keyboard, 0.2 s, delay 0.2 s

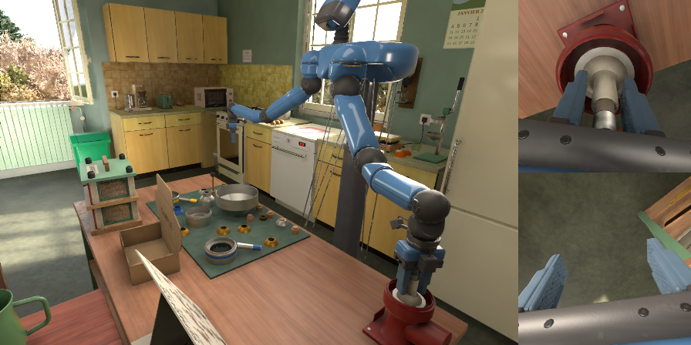R -176 494 2071, 0 100 0, 15 0 -99, 94. L 387 511 605, 0 100 0, 100 0 7, 40. Base. Camera 1453, 1 34 94, 100 -2 0

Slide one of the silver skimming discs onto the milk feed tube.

L> a3 r30 w3 z34
